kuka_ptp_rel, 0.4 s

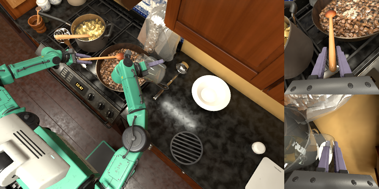R joints 101 -2 -96 55 -143 75 16, 680 22 286, 88 -25 -40, 24 -50 84, 10. L joints 46 95 -65 105 113 -26 134, 507 407 107, 66 -32 -67, -57 -81 -17, 26. Torso joints 865. Camera 255 -239 1097, 28 24 -93, 66 -75 0

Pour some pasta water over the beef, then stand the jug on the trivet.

R: PTP_REL {A1 1.24, A2 17.44, A3 2.28, A4 16.21, A5 6.07, A6 1.98, A7 5.03}
R: GRIP(0.0)
L: PTP_REL {A1 -0.01, A2 0.07, A3 0.00, A4 0.09, A5 -0.02, A6 0.04, A7 0.04}
